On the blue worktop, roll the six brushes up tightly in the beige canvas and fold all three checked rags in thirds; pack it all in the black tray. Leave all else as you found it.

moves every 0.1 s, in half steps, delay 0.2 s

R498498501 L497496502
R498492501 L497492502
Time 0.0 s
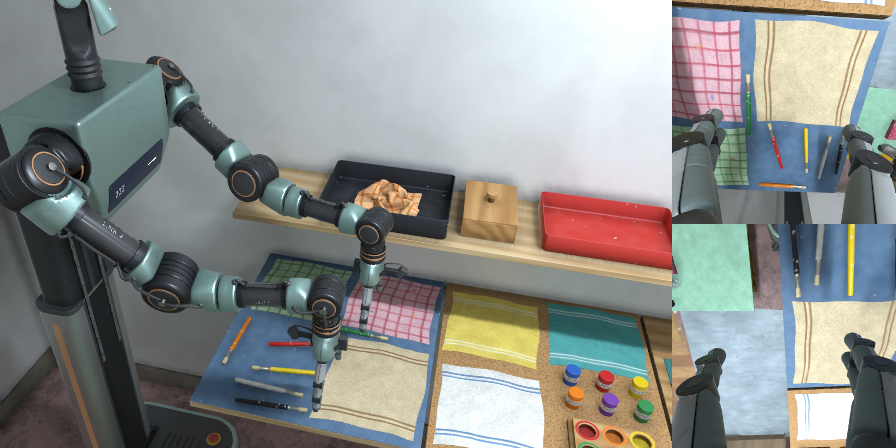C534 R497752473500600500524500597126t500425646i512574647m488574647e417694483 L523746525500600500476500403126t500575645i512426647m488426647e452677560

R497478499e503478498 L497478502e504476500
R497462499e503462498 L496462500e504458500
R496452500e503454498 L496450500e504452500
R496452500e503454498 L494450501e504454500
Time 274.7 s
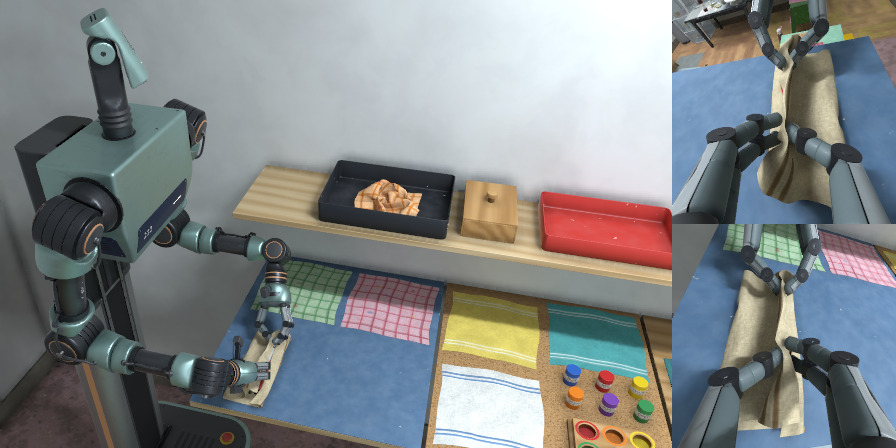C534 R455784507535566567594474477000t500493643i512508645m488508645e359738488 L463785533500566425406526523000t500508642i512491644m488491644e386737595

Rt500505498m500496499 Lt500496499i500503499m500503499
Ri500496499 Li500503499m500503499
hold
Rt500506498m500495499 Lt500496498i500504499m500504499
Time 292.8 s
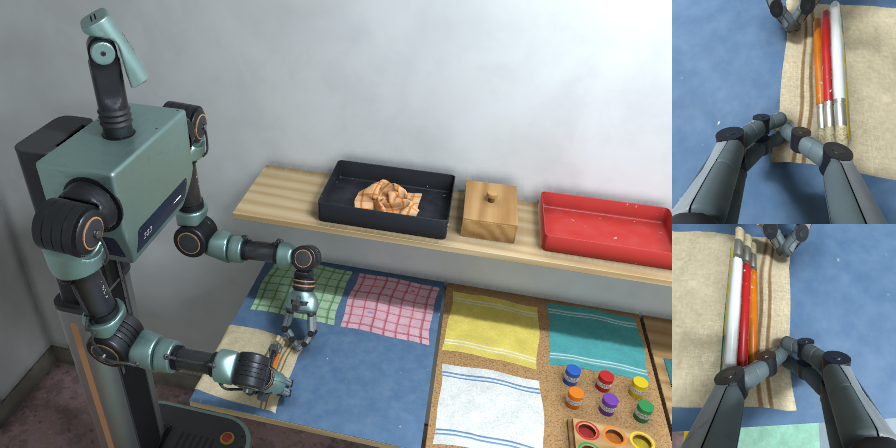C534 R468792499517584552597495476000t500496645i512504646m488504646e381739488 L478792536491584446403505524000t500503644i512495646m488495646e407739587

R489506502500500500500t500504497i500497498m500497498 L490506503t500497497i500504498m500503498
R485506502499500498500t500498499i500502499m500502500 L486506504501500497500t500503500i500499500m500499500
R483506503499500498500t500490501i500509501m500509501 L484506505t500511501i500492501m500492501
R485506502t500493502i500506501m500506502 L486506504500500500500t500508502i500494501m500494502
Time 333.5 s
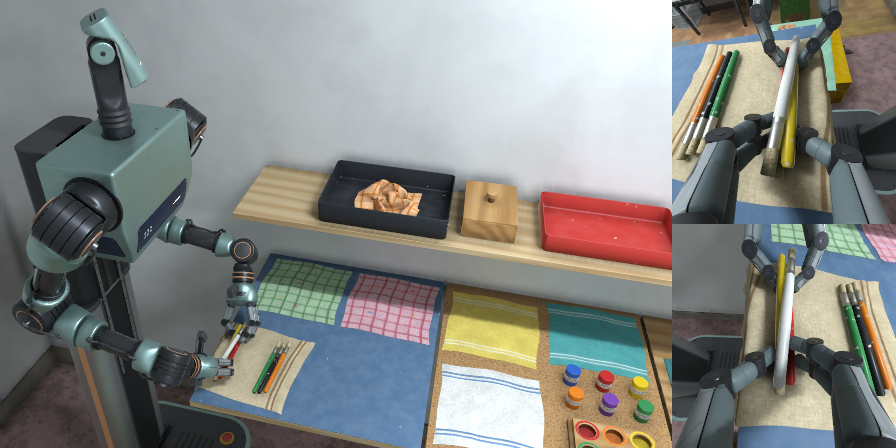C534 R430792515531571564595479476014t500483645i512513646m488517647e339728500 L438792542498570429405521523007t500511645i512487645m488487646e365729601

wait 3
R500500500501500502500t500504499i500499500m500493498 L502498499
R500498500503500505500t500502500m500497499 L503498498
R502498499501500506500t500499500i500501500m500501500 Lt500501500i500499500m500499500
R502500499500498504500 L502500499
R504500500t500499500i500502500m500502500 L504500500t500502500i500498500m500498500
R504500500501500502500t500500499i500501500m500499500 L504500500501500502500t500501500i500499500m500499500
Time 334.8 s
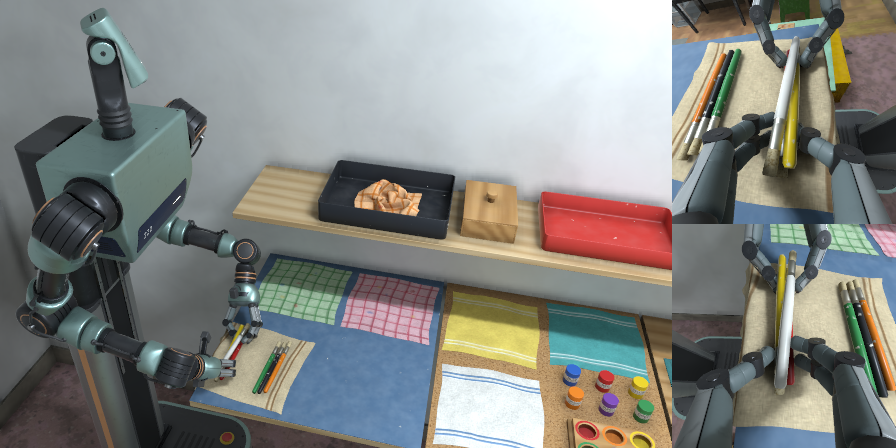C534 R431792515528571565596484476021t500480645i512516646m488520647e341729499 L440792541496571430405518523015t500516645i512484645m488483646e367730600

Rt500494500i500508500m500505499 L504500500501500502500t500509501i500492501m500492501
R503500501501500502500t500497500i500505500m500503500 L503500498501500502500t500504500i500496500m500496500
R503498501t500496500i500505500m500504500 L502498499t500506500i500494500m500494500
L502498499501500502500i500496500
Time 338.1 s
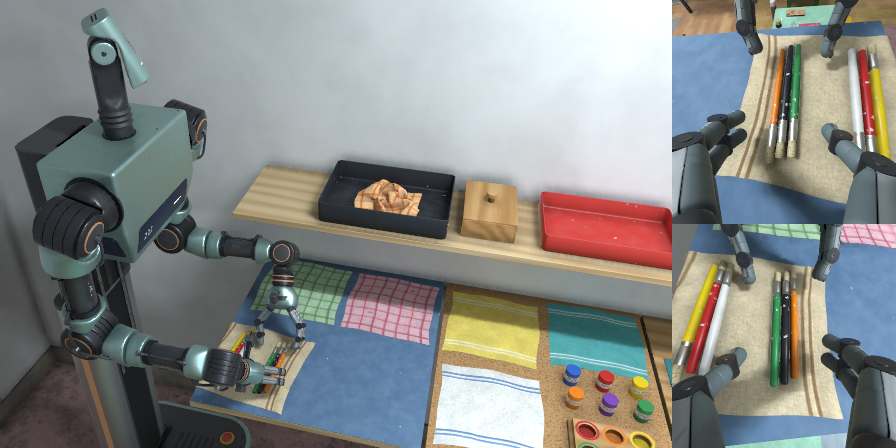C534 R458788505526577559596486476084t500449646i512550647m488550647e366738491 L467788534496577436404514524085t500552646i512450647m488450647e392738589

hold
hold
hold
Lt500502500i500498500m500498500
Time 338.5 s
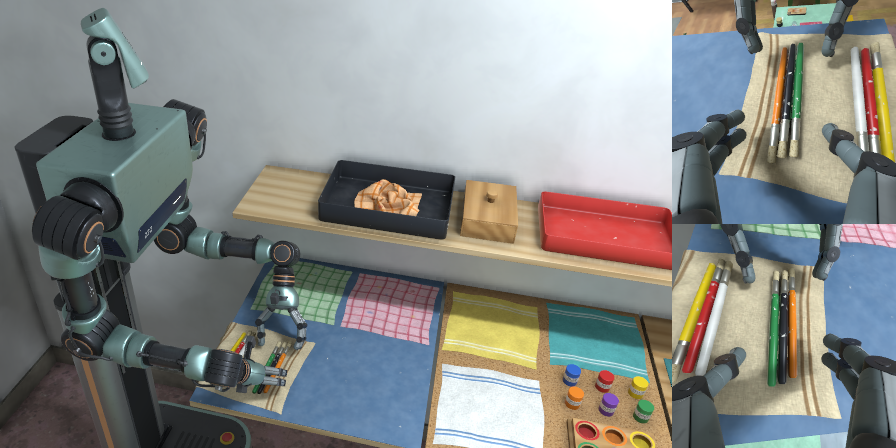C534 R458788505526577559596486476085t500448646i512551647m488550647e366738491 L467788534496577436404514523085t500552646i512449647m488449647e392738589

Lt500507501i500493501m500493501
Lt500515501i500488501m500485501
Lt500519500i500485501m500481500
Lt500517499i500484500m500487500
Lt500509499i500488499m500491499
Lt500504499
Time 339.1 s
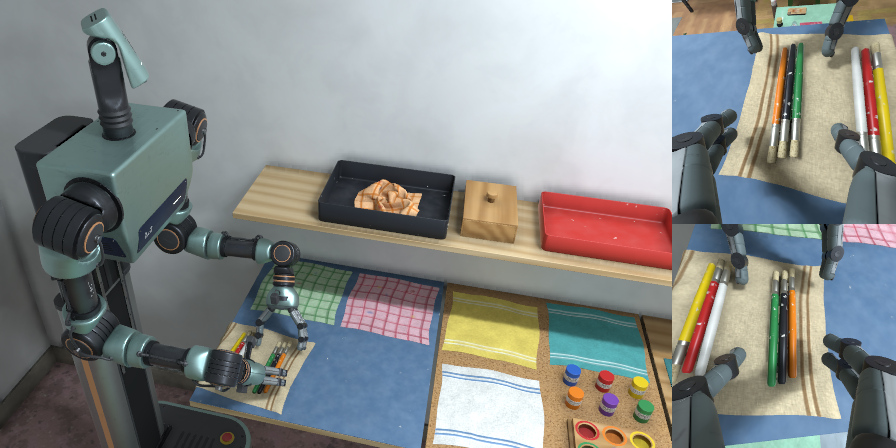C534 R458788505526577559596486476085t500448646i512551647m488550647e366738491 L467788534496577436404514523118t500569647i512435648m488432648e392738589

hold
hold
Rt500498500i500502500m500502500
Rt500492501i500507501m500507501
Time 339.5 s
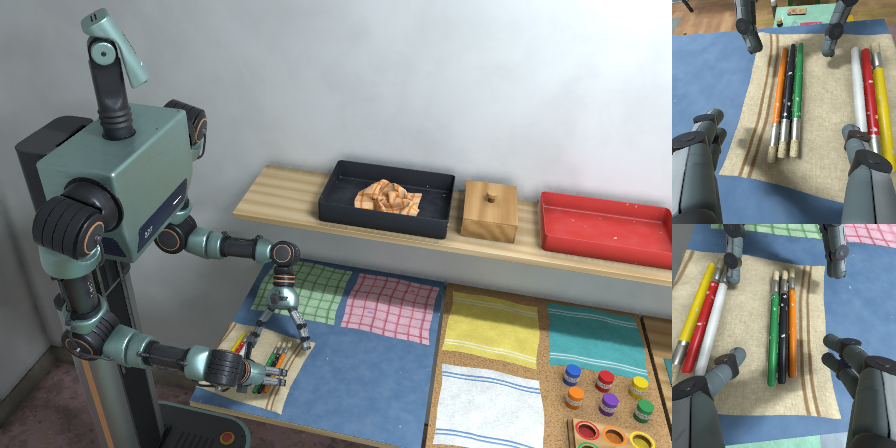C534 R458788505526577559596486476085t500448646i512551647m488550647e366738491 L467788534496577436404514523126t500575646i512426647m488426647e392738589

Rt500487502i500512502m500515501
Rt500481500i500515501m500519500
Ri500515499m500513499
Ri500511498m500509499
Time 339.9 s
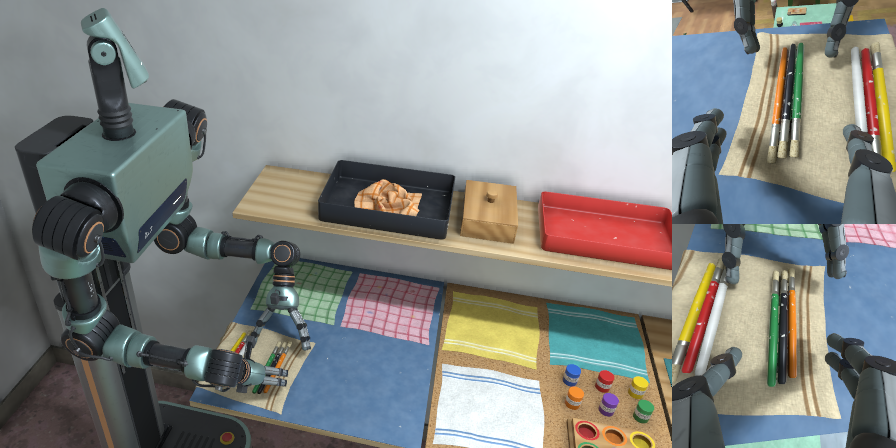C534 R458788505526577559596486476105t500438647i512560648m488561648e366738491 L467788534496577436404514523126t500576645i512426647m488426647e392738589

Rt500494499
Rt500497499
hold
Rt500503501i500498501m500499501 Lt500498501i500501500m500501500
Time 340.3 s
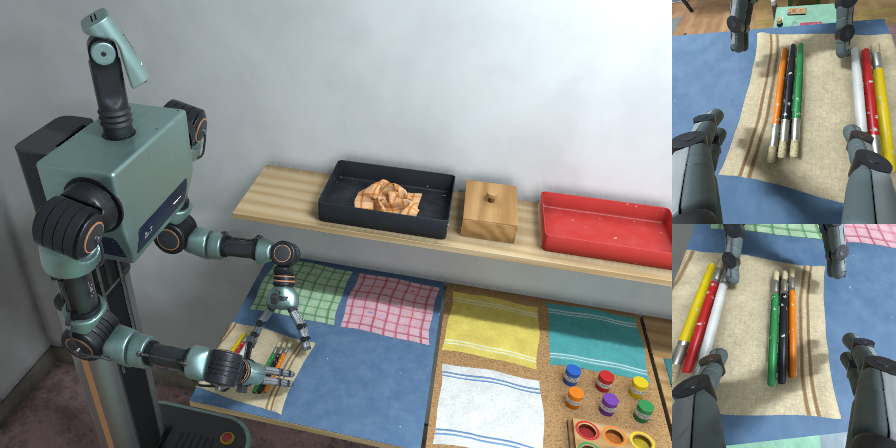C534 R458788505526577559596486476126t500425646i512573647m488574647e366738491 L467788534496577436404514523126t500576645i512426647m488426647e392738589

Rt500507503i500495502m500496502 L498498501499500503500t500494502i500504501m500504501
R498498501501500502500t500505500i500495500m500495500 L499500498t500495500i500505500m500505500
Rm500496499
Rt500501498i500498499 Lt500498499i500503499m500503499
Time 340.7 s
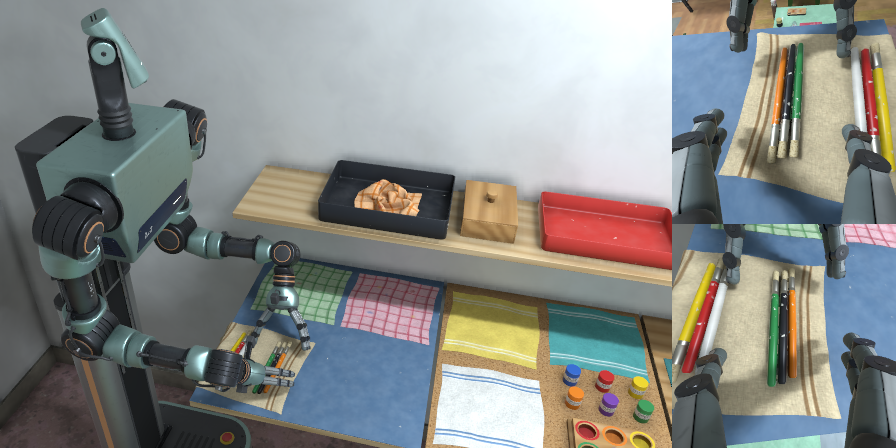C534 R458788505526577559596486476125t500429647i512571647m488572648e366738491 L467788534495577436404513523126t500572647i512428647m488428647e392739589

R499500503501500502500t500502499i500498499m500498499 L500498500501500502500t500497499i500503499m500503499
Rt500503500i500496500m500496500 Lt500496500i500504500m500504500
Rt500504500i500496500m500496500 L498498501498500501500i500504500m500504500
R498498501501500502500t500504500i500495500m500496500 L497498499498500501500t500497500i500505500m500505500
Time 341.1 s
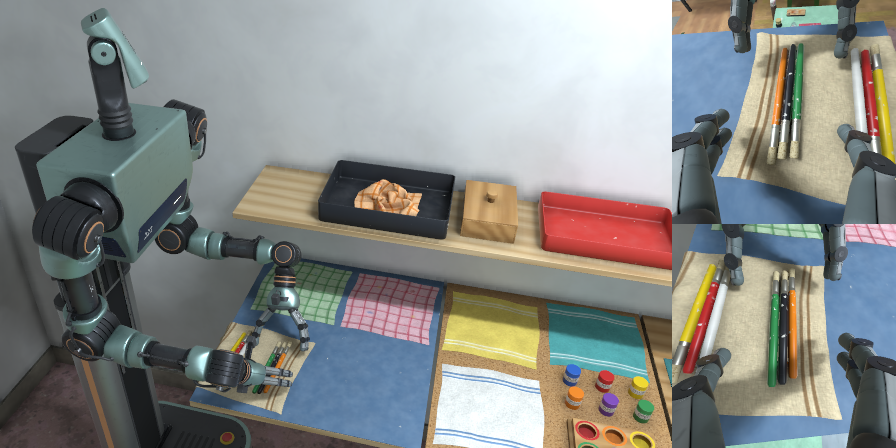C534 R458788505525577559596488476117t500432645i512566647m488567647e367738491 L467788534494577437404512524117t500568646i512434647m488434647e393739589

Ri500496500m500496500 Lt500497500
Rt500503500i500495500m500496500 Lt500497500i500504500m500504500
R500500500i500496500m500496500 L500500500501502502500t500497500i500504500m500504500
Rt500503500i500495500m500496500 Lt500497500i500504500m500504500
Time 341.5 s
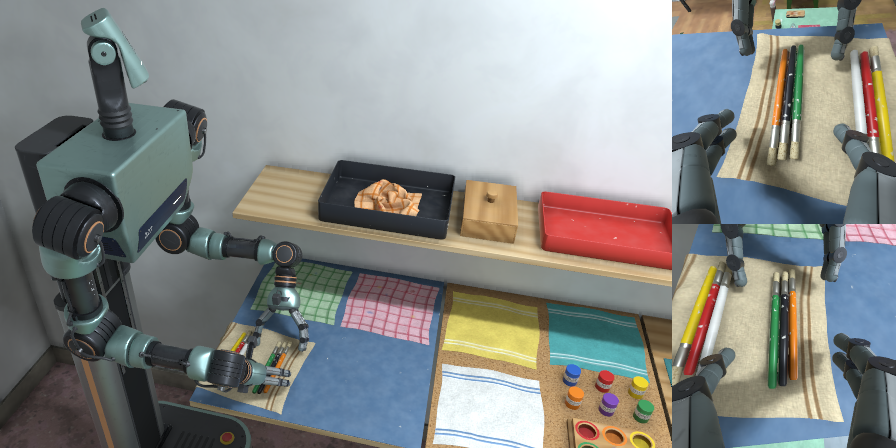C534 R458788505524577560596489476108t500437646i512561647m488562647e367739491 L467788534494577436403512523108t500564646i512439647m488439647e393739589

R499500503t500503500i500496500m500496500 L500500500498500501500t500497500i500505500m500505500
R499500503501500502500t500508500i500495500m500496500 L497500499t500492500i500505500m500505500
Rt500503500i500496500m500496500 Lt500497500i500505500m500505500
Rt500508500i500495500m500496500 Lt500491500i500505500m500505500
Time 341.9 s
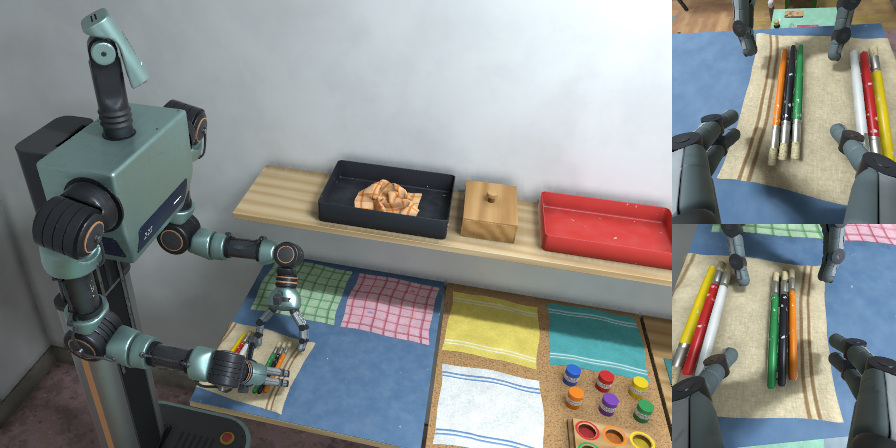C534 R458788505524577560596489476099t500440646i512556647m488557647e368739491 L467788533492576436403511524099t500560646i512444647m488444647e394739589

R498500501t500502500i500496500m500496500 L499500498t500498500i500505500m500505500
R498500501502498499500t500508500i500495500m500496500 Lt500492500i500505500m500505500
R498500501t500501500i500495500m500496500 L498500501t500499500i500504500m500504500
R498502501t500507500i500495500m500496500 L498502501t500492500i500505500m500505500
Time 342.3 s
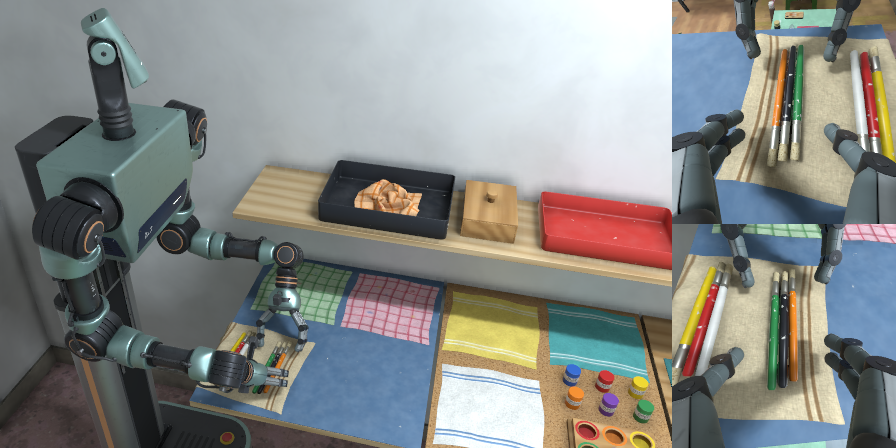C534 R458788506523576560597490476088t500447646i512551646m488553647e368739491 L467789533492576436403511524086t500553646i512450647m488450647e394739589

R499502503t500501500i500496500m500495500 L497504499t500498500i500504500m500504500
R499502503t500508496i500495497m500495500 Lt500492496i500505498m500505498
R498502501t500501500i500495497m500495500 L500502500t500499500i500505497m500504497
R498504501t500507494i500494494m500495498 L500504500t500493493i500506493m500506493
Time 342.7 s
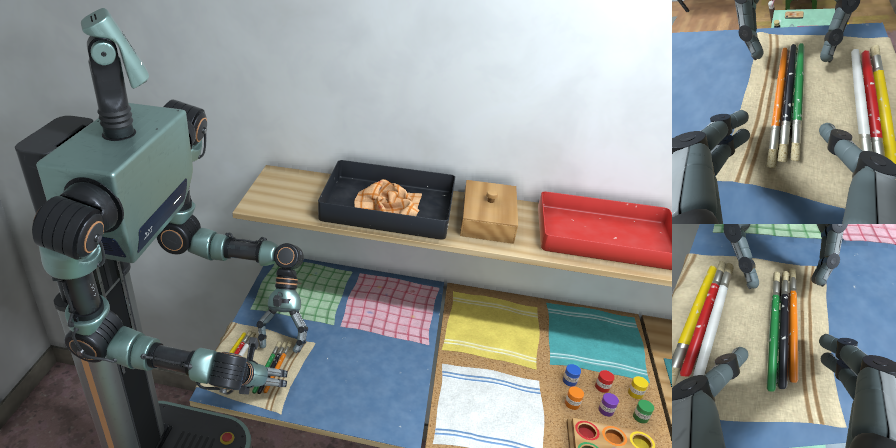C534 R458789506523576561597490477078t500452646i512545646m488548647e369739491 L467789533492576436403511524076t500548646i512455647m488455647e394739589

R498504501t500504496m500495496 L497504499t500499501i500504497m500504497
R498504501t500506494i500496493m500495493 L497504499t500498497i500502496m500502496
R498504501t500505494m500496493 L497504499t500496494i500503495m500503495
R498506501t500504495i500496493m500496493 L498504501i500504493m500504493
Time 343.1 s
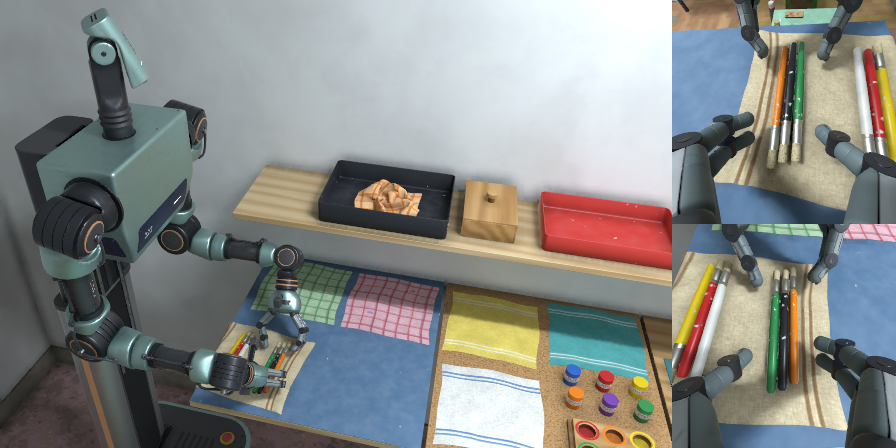C534 R458790506523576561597490477064t500459641i512538640m488541644e369739491 L467790533492576436403511524064t500543643i512461641m488461641e394739589

R498506501501500497500t500502496m500496493 L498506501t500496493i500504493m500504493
R498506501t500501497i500496495m500495493 L500506500497500499500t500497496i500504494m500504494
R498506501t500501498i500497497m500495494 L499504498t500498497i500503496m500503496
Rt500502497 L497504499t500498497
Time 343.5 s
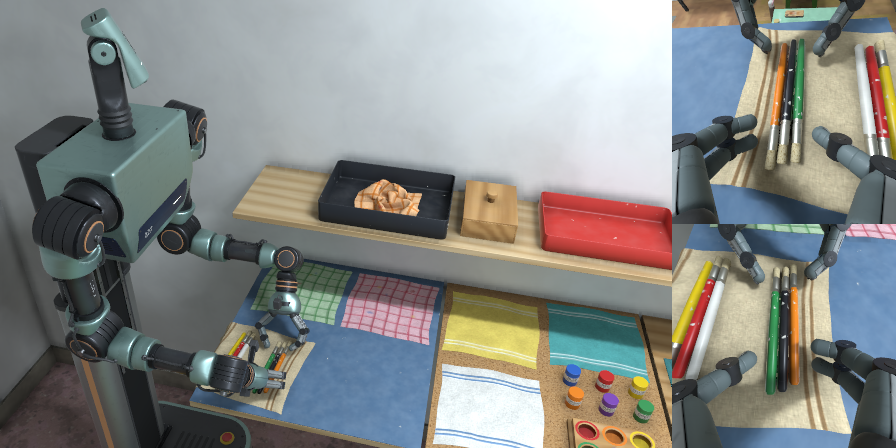C534 R458792506524575561597489477054t500464635i512534633m488535635e368739490 L467792533492576435403511524054t500537635i512466634m488466634e395739589

R498500501t500503496 Lt500498496m500501499
Rt500502499 Lt500497497
Rt500502501i500497499m500498499 L498498501t500499501i500502499m500502499
Rt500501500i500500499m500500501 Lt500499501i500500499m500501500
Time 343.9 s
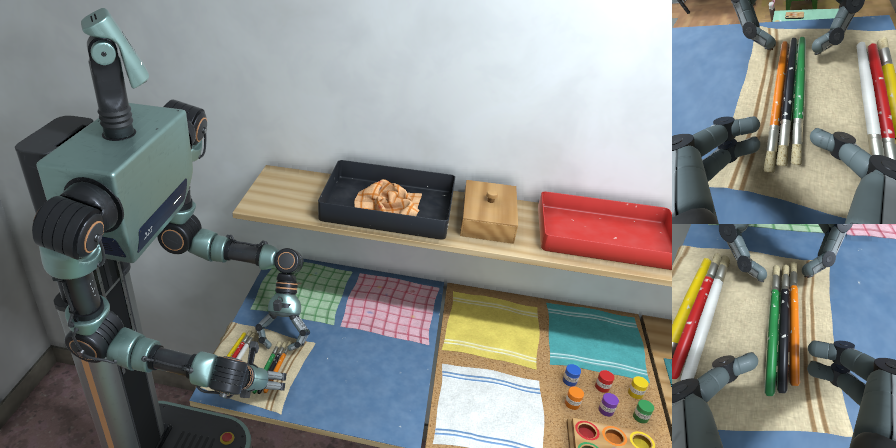C534 R458793506524575561597489477048t500466630i512531631m488531630e368739490 L467793533493575435404511524048t500534631i512469631m488469631e395739590

Rt500502500i500498500m500498500 Li500501500m500501500
Rt500501498i500501500m500501500 Lt500498498i500499500m500499500
Rm500501500 Lt500499498
hold
L497498502
R498498501
hold
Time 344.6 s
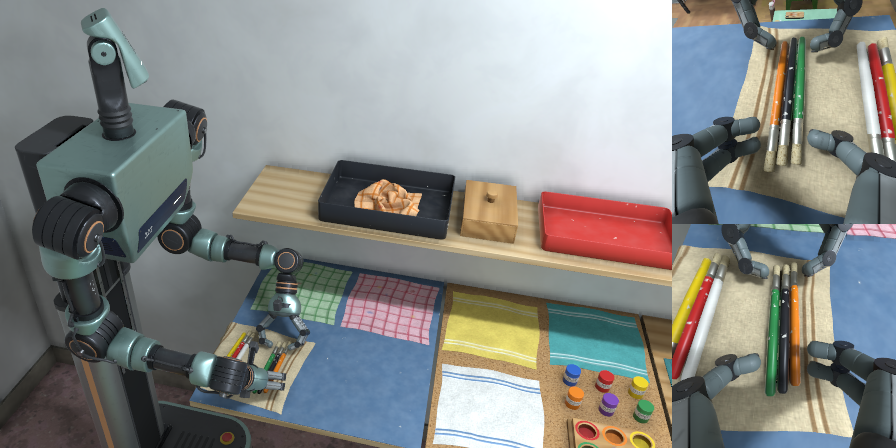C534 R458793506524575561597489477045t500468629i512531630m488531630e368739490 L467793533493575435403511524046t500532629i512469630m488469630e395739590

Rm500499500 Lt500499500i500501500m500501500
R498504501 L499504498
R498510501 L499510498
R498512501499500498500 L498510501
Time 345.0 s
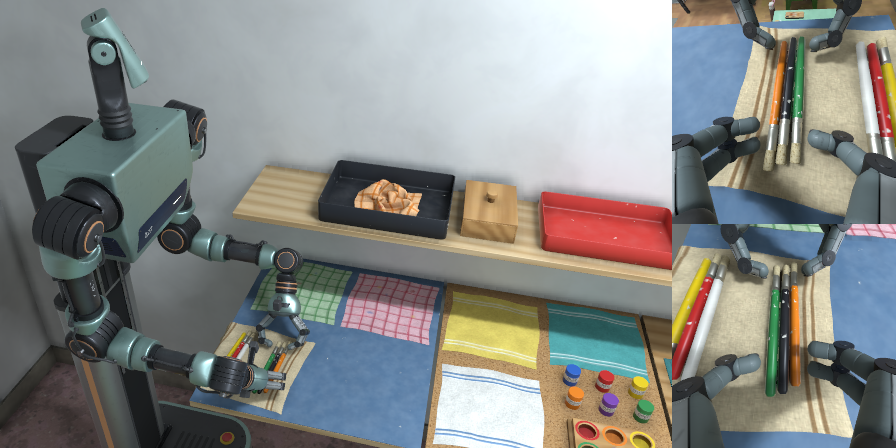C534 R458793506524576561597489477045t500468629i512531630m488531631e368739491 L467793533493575435403511524045t500532629i512469630m488469630e395739590

R497510499t500501500i500499500 L498508501501500497500
R497506499499500498500 L498506501
R500502500t500502500i500500501 L498504501498500497500t500498500
R498502501500502496500t500501500i500499500m500499500 L498504501t500499500i500501500m500501500
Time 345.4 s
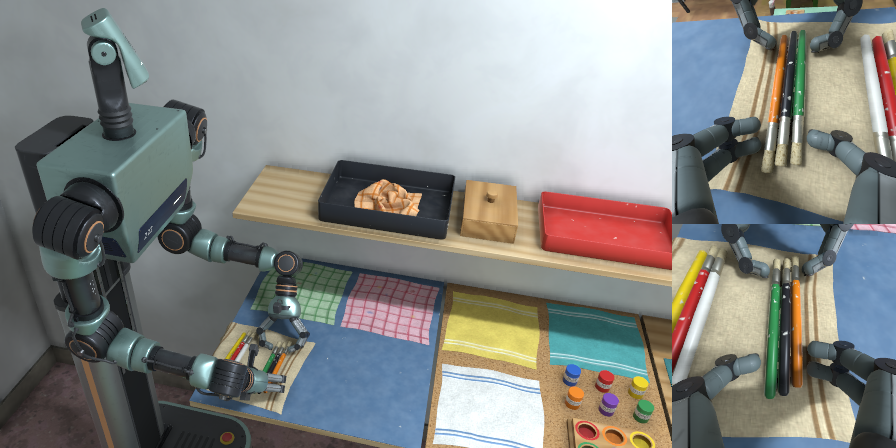C534 R458795506524576561596488477044t500469629i512530630m488530630e368739490 L467795533494576435404512524044t500531629i512470630m488470630e395739590

Rt500502500i500497500m500497500 L498504501501500497500t500497500i500503500m500503500
R498500501499500498500t500502500i500498500m500499500 L498504501501500497500i500501500m500501500
R500500500499498498500t500503499i500497499m500497499 Lt500496500i500502500m500502500
R500502500498500497500t500503499 L498504501498500497500m500502500
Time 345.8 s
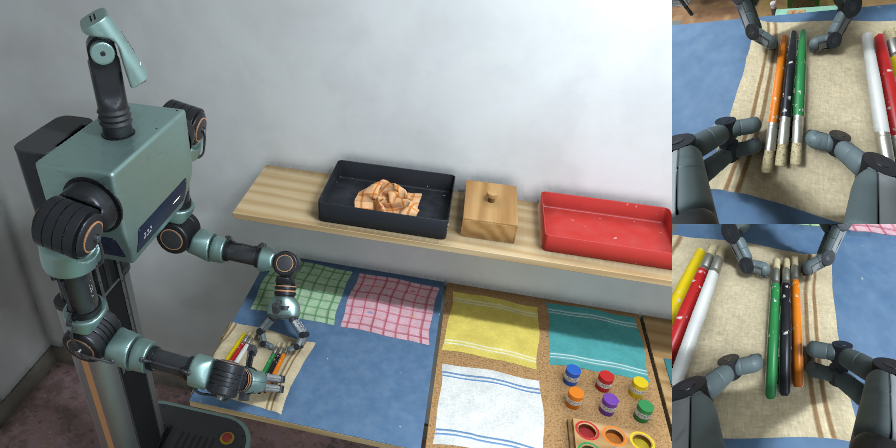C534 R458795506526575560596486476040t500471629i512528630m488529630e367739491 L467795533495575434404514524040t500529629i512471630m488471630e394739590

R500500500500500496500t500503500 L498504501500500496500i500502500
R500500500500500496500i500499500 L498504501500500496500m500502500
R500500500499500494500i500499500m500499500 L500504500499500494500t500499500i500502500m500502500
Rt500501500i500499500m500498500 L500504500t500498500
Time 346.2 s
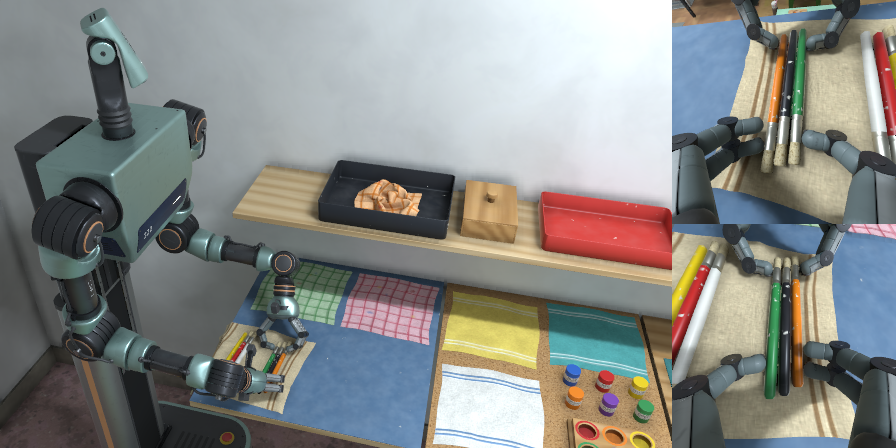C534 R458795506528575560596483476036t500474628i512527630m488527629e367738491 L467795533497575434404516523036t500526628i512473630m488473630e393739590

Rt500501500i500498500 Lm500502500
Rt500502500 L500504500t500498500i500502500
hold
Ri500499500m500498500 Lt500498500m500502500
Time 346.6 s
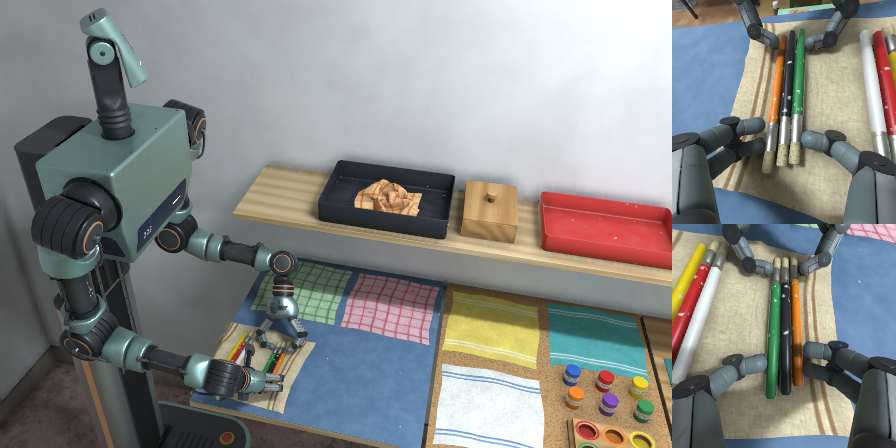C534 R458795506529575560595481477033t500475628i512525630m488526630e366738491 L467795533498575434404517523034t500525628i512474630m488474630e392739590

Rt500502500i500499500 Li500501500
Lt500497501
Ri500499500m500498500 Lt500497500i500501499
Rt500502500i500499500m500497500 Li500501500m500502500
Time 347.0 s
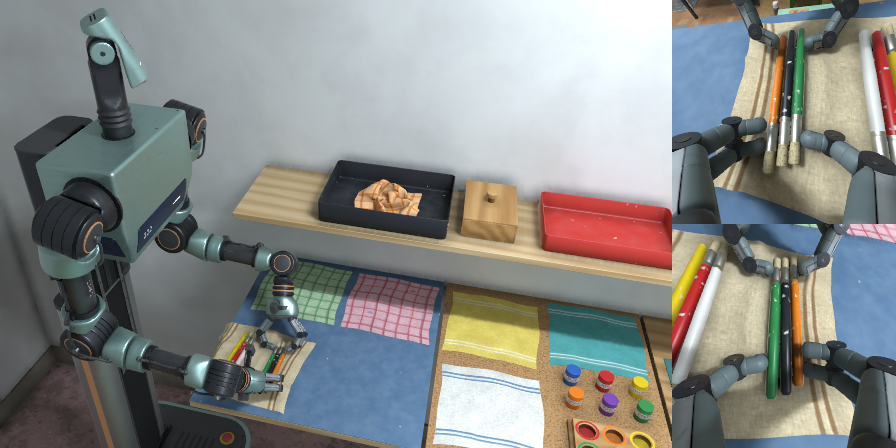C534 R458795506529575560595481477032t500476628i512524630m488525630e366738491 L467795533498575434404518523032t500524628i512476630m488475630e392739590

hold
Ri500499500 Li500501500m500503500
Lt500498500i500501500
hold
Rt500502499 Li500501500m500503499
Li500501500
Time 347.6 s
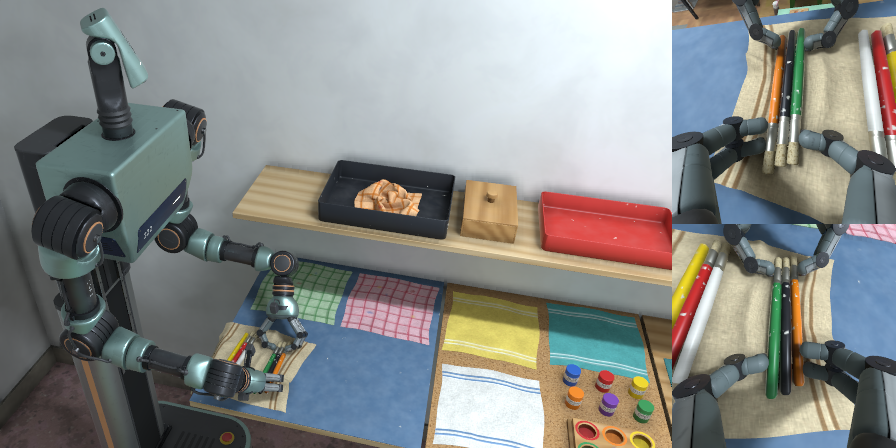C534 R459795506529575560595481477031t500476629i512523629m488525630e366738491 L467795533498575434404518523030t500523628i512477630m488475630e392739590

Lt500498500
Ri500499500
Rt500502500
Rm500496499 Lt500497500
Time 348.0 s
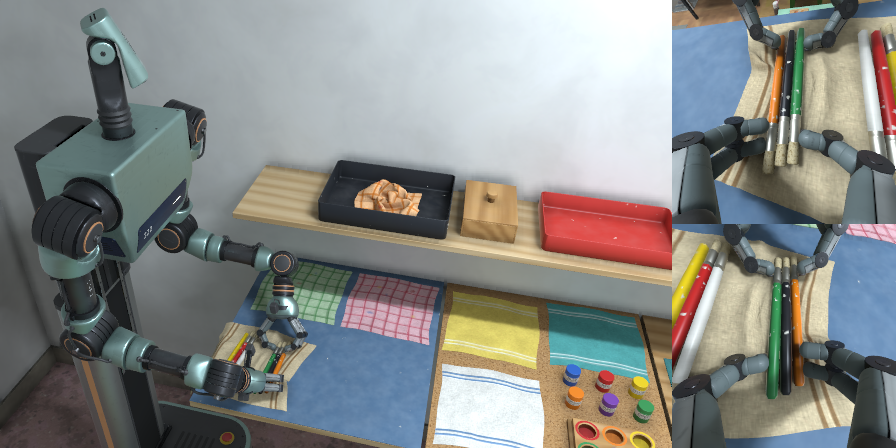C534 R459795506529575560595481477030t500477629i512522629m488526630e366738491 L467795533498575434404518523029t500523629i512478630m488475630e392739590

hold
hold
hold
hold
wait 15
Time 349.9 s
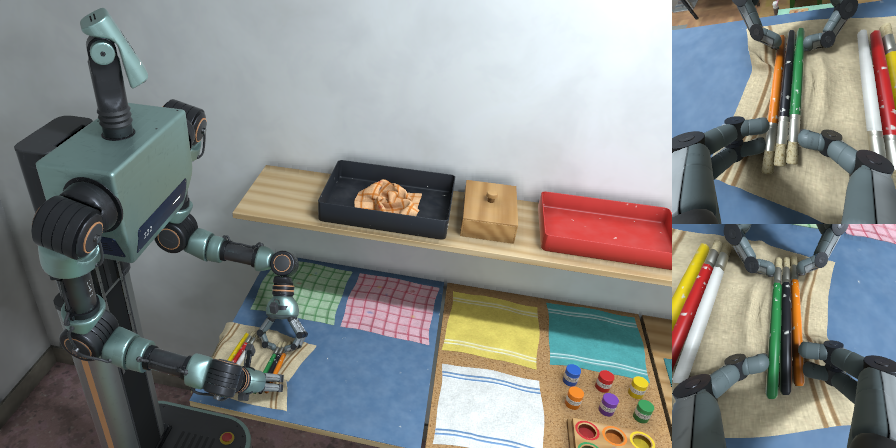C534 R459795506529575560595481477030t500477629i512522629m488525630e366738491 L467795533498575434404518523029t500522629i512478630m488475630e392739590

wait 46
R498498501 L500500500
R498494501 L500496500
R498492501t500502499 L499494498t500498499i500501500m500504499
R498490501 L497492499
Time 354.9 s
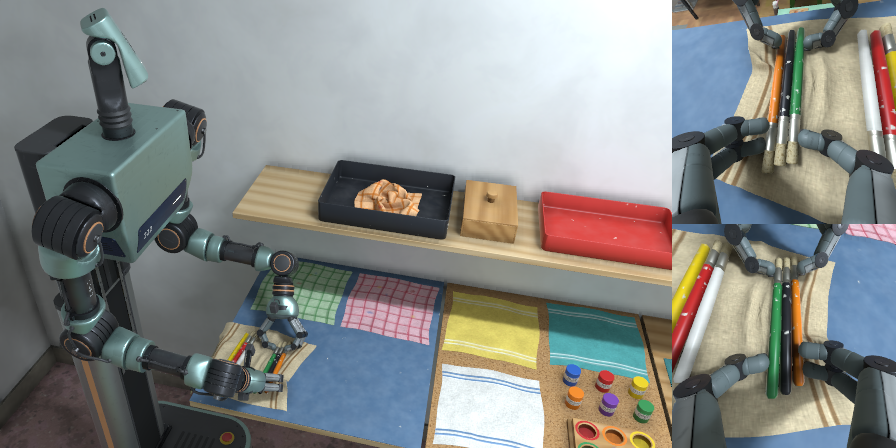C534 R458795506529575560595481477029t500477629i512522629m488525630e366738491 L467795533498575434404518524028t500522629i512478630m488475630e392739590

R498490501t500502499 L498490501t500498499
R498490501t500502500 L498490501
R498490501i500499500m500498500 L498490501m500503500
R500490500 L497490499t500499500i500501500m500502500
